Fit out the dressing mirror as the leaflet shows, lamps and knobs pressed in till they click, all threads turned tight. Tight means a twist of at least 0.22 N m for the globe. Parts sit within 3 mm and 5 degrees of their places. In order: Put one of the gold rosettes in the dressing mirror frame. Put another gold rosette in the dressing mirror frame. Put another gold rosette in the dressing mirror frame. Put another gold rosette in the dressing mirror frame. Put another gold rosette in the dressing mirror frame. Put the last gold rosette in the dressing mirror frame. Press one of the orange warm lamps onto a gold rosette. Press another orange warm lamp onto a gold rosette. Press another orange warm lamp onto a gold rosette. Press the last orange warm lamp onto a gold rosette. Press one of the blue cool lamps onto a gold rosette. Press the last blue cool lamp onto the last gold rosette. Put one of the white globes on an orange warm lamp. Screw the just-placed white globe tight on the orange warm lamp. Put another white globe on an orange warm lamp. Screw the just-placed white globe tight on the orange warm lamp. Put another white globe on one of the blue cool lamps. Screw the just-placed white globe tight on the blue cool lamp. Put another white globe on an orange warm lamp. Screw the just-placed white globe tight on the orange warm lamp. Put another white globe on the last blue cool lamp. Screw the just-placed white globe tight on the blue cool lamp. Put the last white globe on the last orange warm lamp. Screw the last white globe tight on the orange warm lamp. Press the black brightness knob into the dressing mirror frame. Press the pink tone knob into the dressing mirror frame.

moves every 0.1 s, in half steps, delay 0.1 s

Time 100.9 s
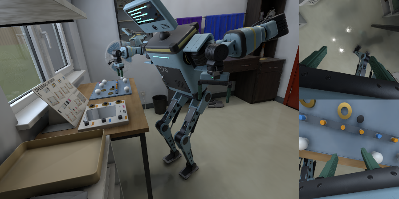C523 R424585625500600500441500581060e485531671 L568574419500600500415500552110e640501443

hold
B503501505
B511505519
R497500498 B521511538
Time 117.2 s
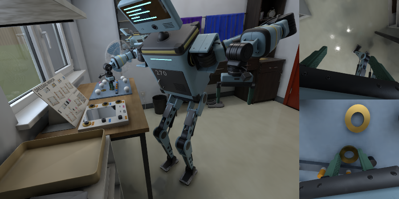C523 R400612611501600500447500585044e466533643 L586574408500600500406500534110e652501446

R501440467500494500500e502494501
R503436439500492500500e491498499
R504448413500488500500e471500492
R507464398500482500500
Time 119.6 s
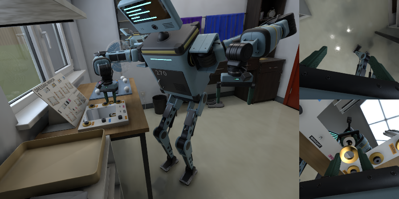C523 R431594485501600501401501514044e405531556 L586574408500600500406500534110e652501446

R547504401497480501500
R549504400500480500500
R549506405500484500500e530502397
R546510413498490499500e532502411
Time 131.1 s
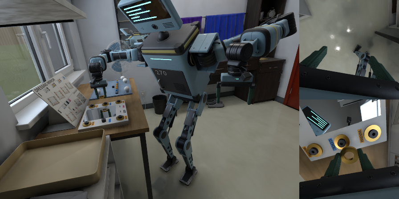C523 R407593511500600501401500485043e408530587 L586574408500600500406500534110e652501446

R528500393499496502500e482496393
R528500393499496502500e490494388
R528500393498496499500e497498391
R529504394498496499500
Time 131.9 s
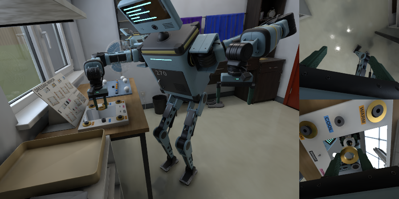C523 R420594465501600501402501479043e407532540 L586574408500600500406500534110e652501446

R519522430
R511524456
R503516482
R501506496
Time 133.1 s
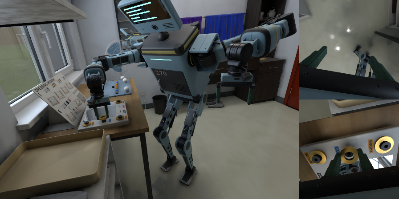C523 R424600448500600500403500478043e414536523 L586574408500600500406500534110e652501446

R501508498
R500510500
R500510500
R500510500
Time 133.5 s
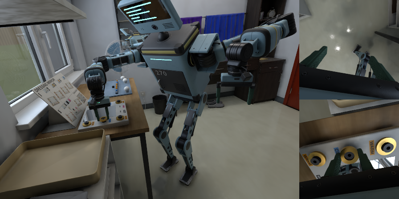C523 R424602448500600500403500477043e414537523 L586574408500600500406500534110e652501446

R500508500
R500508500
R500510500
R500510500
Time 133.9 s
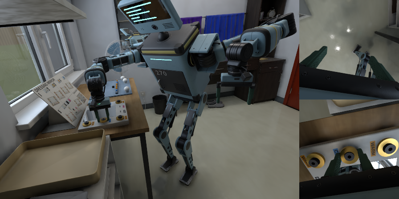C523 R424604448500600500403500478043e415538523 L586574408500600500406500534110e652501446

R500510500
R500510500
R500500500
hold
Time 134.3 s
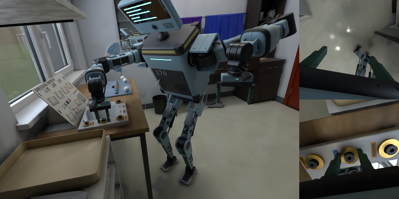C523 R424605448500600500403500477044e415538523 L586574408500600500406500534110e652501446

hold
hold
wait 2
R500500500500500500516
hold
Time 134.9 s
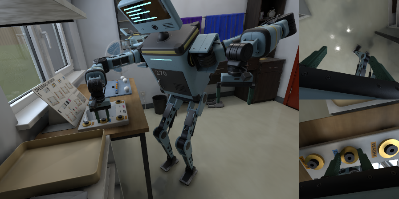C523 R424605448500600500403500478043e415538523 L586574408500600500406500534110e652501446

hold
hold
hold
R500498500
R500496500
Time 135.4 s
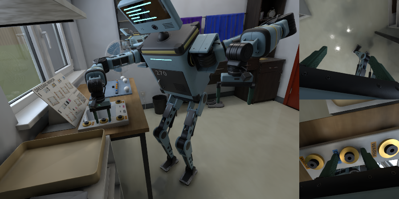C523 R424605448500600500403500478059e415538523 L586574408500600500406500534110e652501446

R500482500
R498466503
R492462519
R487468540500502500500
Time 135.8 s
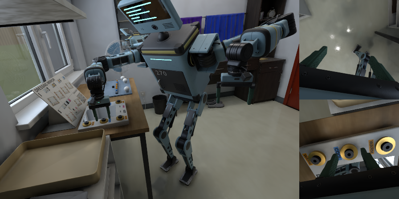C523 R424600448500600500403500477059e414537523 L586574408500600500406500534110e652501446

R478476570
R472482593500502500500
R472488604500504500500
R475492607500506500471
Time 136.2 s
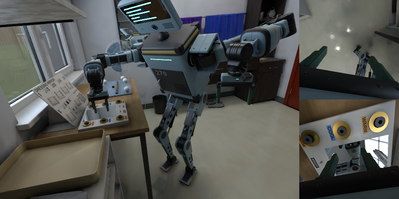C523 R419595465500600500402500479059e408533537 L586574408500600500406500534110e652501446

R476496609500506500500
R477498611500504500500e493490612
R480500610501504498500
R483500610503506499500
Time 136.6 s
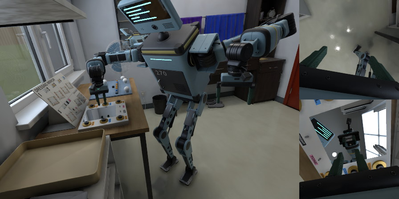C523 R413594491500600499401500483030e405532567 L586574408500600500406500534110e652501446

R484500611502506501500
R487498610500506500500
R490498610
R492500611503504499500
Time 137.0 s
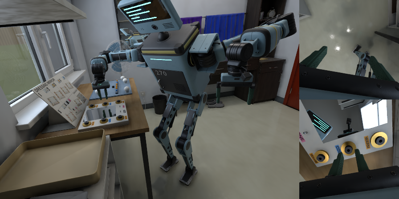C523 R411594512500600499401500487030e408532586 L586574408500600500406500534110e652501446

R493500612503506499500
R496500611502506501500
R498500613502506501500
R500498612
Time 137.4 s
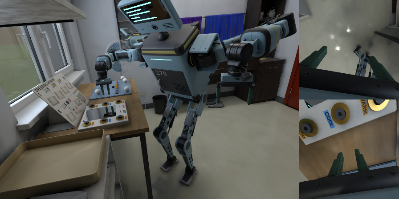C523 R409595536500600499400500491030e419532609 L586574408500600500406500534110e652501446

R503498612501504498500e587498589
R505500613501506498500e592506581
R508500612502506501500
R509498611502506501500
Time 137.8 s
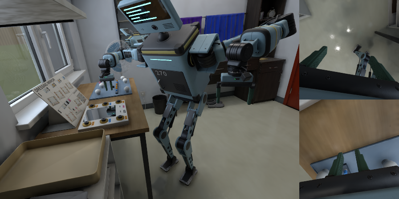C523 R410595560500600499400500495030e437532629 L586574408500600500406500534110e652502447

R513500611503506499500
R514500610e601498540
R517500606503504499500e600498535
R517502602e592496525
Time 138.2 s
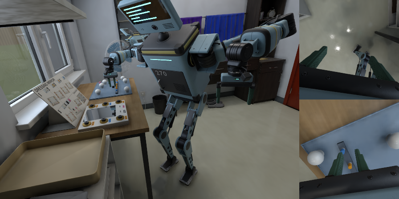C523 R413595583500600500400500498030e460531641 L586574408500600500406500534110e652502447

R513504580e572496516
R510506553500502500500
R505502528500502500500
hold
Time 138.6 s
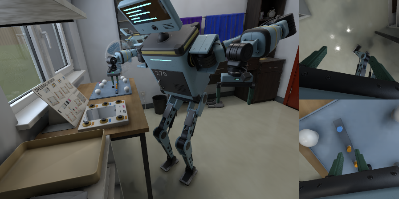C523 R415596599500600499400500500030e476531645 L586574408500600500406500534110e652502447

hold
hold
hold
R499514497
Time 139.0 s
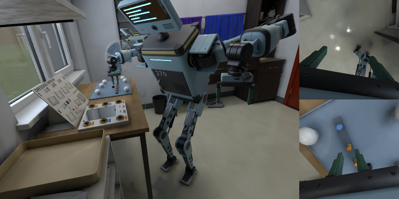C523 R415596599500600500400500500030e476530645 L586574408500600500406500534110e652502447

R499530497
R500542500
R500544500e491510499
R500536500
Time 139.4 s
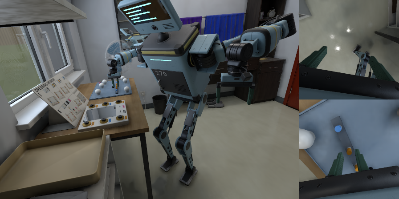C523 R415603599500600500400500500030e475530645 L586574408500600500406500534110e652502447

R500526500
R500514500
hold
hold
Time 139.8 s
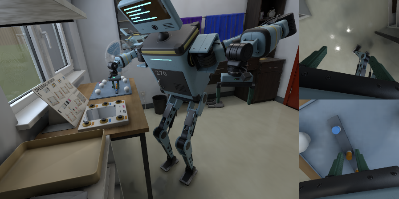C523 R415607599500600500400500500030e474532644 L586574408500600500406500534110e652501446

R500500500500500500470
hold
hold
hold
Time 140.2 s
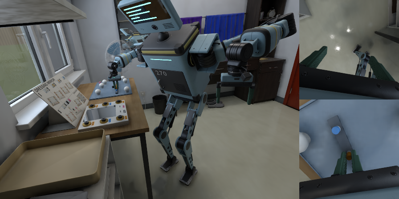C523 R415607599500600500400500500013e474532644 L586574408500600500406500534110e652501446

hold
hold
R501478498
R500456493e504494501
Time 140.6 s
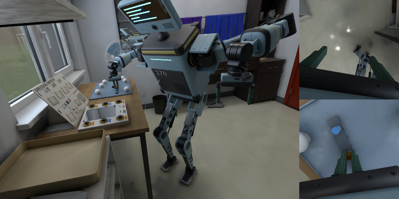C523 R415607599500600500400500500012e474532644 L586574408500600500406500534110e652501446

R498442472e489500498
R493438444
R490450416
R488468397
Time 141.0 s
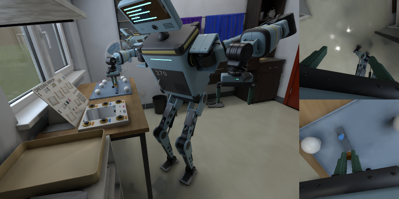C523 R414594590500600500400500500012e471531644 L586574408500600500406500534110e652501446

R488484390e400506470
R490490388e394512456
R488496387497502501500
R489500386
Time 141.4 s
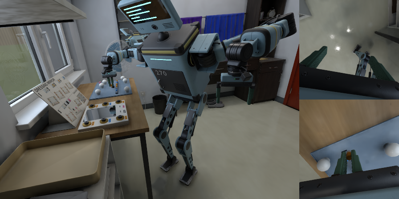C523 R412591567500600501400500500012e450531637 L586574408500600500406500534110e652501446

R488500387
R490502388
R490502388
R488502387
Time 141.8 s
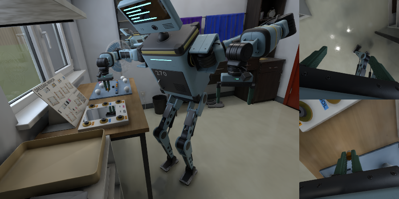C523 R410590543500600501400500501012e428531620 L586574408500600500406500534110e652502447

R488502387e428496400
R490500388497500501500e441494396
R490500388e450496393
R490502388e458500388
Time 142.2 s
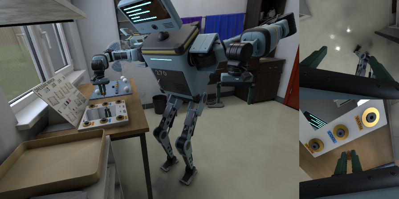C523 R408590515500600500400500501012e410531592 L586574408500600500406500534110e652501446

R488502390e467500392
R488500390e476500391
R488500390e484500389
R490500388498502499500
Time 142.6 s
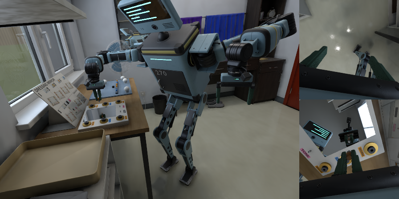C523 R406591494500600500400500501012e405531574 L586574408500600500406500534110e652501446

R490502388
R488504390
R488504390
R488506390
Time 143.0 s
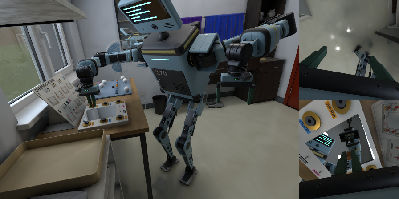C523 R403591470501600500400501502012e405532550 L586574408500600500406500534110e652501446

R489508393
R489510400
R490514423
R494516449
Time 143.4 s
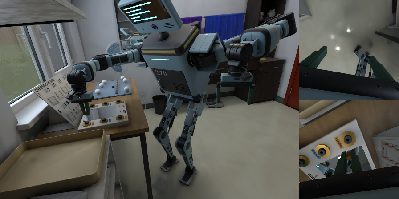C523 R402592448501600500400501502012e413534526 L586574408500600500406500534110e652501446

R496512478
hold
hold
hold
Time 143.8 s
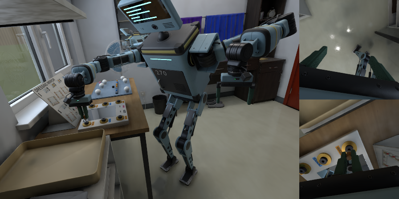C523 R401594443500600499400500502012e417535519 L586574408500600500406500534110e652501446

R498500499
R498504499503500499500
R499508497
R501512498
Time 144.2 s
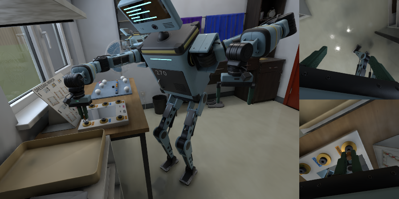C523 R401595443500600501400500502012e418535518 L586574408500600500406500534110e652501446

R500512500
R499512502
R497510501
R500510500
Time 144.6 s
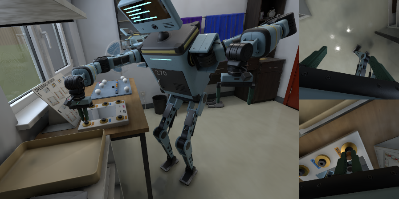C523 R401597443500600501400500502012e418536517 L586574408500600500406500534110e652501446

R500512500
R500512500
R500514500
R500520500
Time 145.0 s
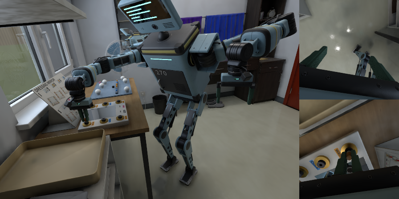C523 R401598443500600500400500502012e418537517 L586574408500600500406500534110e652501446

R500524500
R500528500
R500534500
R498502499
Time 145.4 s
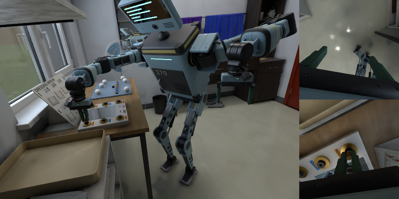C523 R401598443500600500400500502012e418537517 L586574409499600500406500534110e652501446

hold
hold
hold
hold
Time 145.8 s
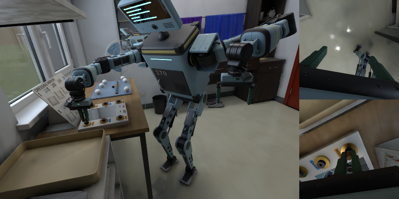C523 R401598443500600501400500502012e418537517 L586574408500600500406500534110e652501446

hold
R498498499
R498496499
hold
hold
R500500500500500500500
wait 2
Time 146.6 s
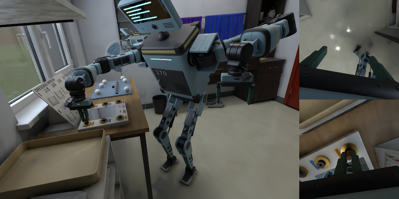C523 R401598443500600501400500502012e418537517 L586574408500600500406500534110e652501446

hold
R500500500500500500518
R498496499498500499500
R498496499497500501500
hold
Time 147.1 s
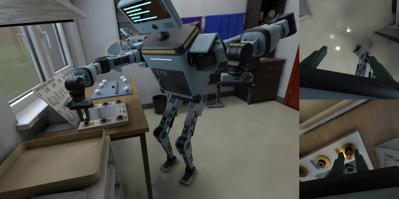C523 R401598443500600501400500502031e418537517 L586574408500600500406500534110e652501446

R500500500
R500498500
R500492500
R500478500
